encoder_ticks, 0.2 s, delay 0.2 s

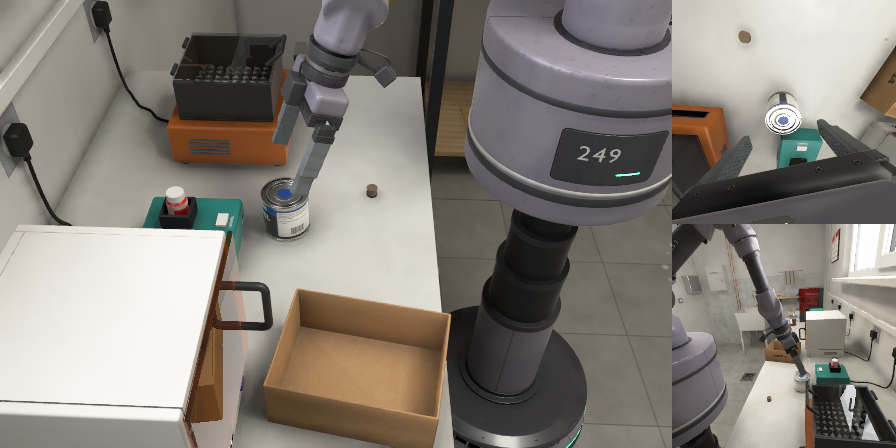R joints 74 43 122 5 -6 -5, 159 -453 130, 9 -34 -94, 95 32 -3, 110. Torso joints 323. Camera 914 -352 725, -72 -3 -69, -5 100 0
2888,2539,3433,2110,1975,1987,110,323

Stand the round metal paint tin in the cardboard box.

2889,2579,3434,2090,1936,2063,110,323
